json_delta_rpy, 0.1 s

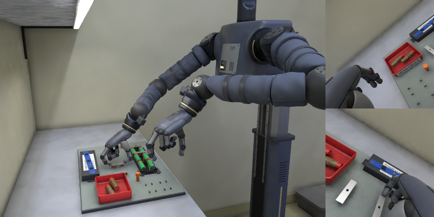R 575 -31 23, 0 18 -98, 100 -1 0, 28, tips 16 17 107, 16 76 108, 7 45 64, -10 42 58, -22 41 52. L 462 224 154, 0 0 -100, -100 1 0, 72, tips 15 -4 124, 23 -90 125, 6 -90 125, -10 -40 66, -21 -39 59. Base. Camera 716 955 477, -30 -92 -23, -95 31 -1

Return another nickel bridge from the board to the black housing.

{"right": {"position": {"x": -0.7, "y": -0.1, "z": 3.7}, "grip": 0.14}}
